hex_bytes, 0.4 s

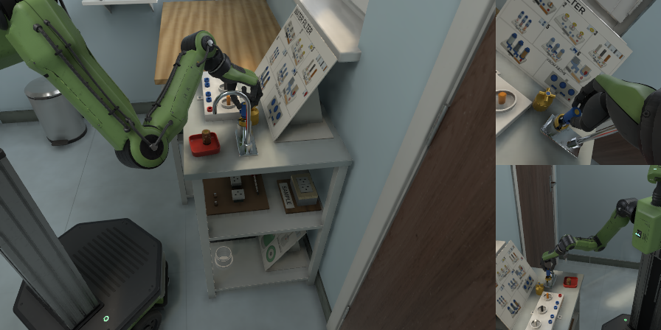R -1 542 839, 9 100 0, 96 -9 26, 17, tips 15 29 124, 25 61 125, 6 60 125, -10 43 55. Base. Camera 664, 1 68 73, 100 -1 0

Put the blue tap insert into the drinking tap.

805801805800800800FA6800800800800800800800800800800800800800800800
